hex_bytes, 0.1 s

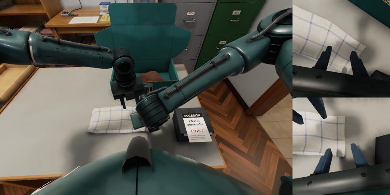R 8 422 257, -3 90 44, 96 -10 27, 46. L -65 419 333, 3 100 2, 95 -3 30, 45. Base. Head -3 49. Camera 488, 0 75 66, 100 0 0

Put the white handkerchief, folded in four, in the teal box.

80980480D7E181D8C894282486E8028227DB8CD94F800800800800800
